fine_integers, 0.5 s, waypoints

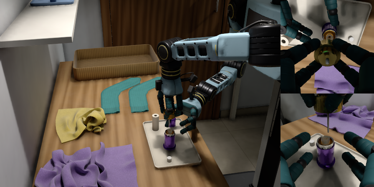R 438 107 862, 74 65 -17, 66 -75 0, 49, tips 19 -32 131, 19 32 131, -19 32 131, -19 -32 131. L 465 129 930, 0 0 -100, -12 99 0, 16, tips 19 15 130, 19 -18 131, -19 -15 129, -19 18 130. Base. Camera 676 950 1466, -12 -87 -48, -99 15 -3
43827,10681,86171,-19726,-7527,-16577,4864,1857,-3240,13081,1857,3244,13128,-1857,3243,13128,-1857,-3246,13127,46541,12906,92965,-1948,31351,-39,1591,1917,1455,12978,1857,-1755,13062,-1857,-1523,12942,-1857,1801,13042,0,0,0

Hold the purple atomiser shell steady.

45801,12809,82403,-19910,-7299,-16651,4943,1857,-3256,13115,1857,3216,13137,-1857,3216,13137,-1857,-3216,13136,46380,13574,92519,-2758,31350,18,192,1817,1334,12972,1857,-964,12768,-1857,-1394,12934,-1857,823,12759,-11,-3,0
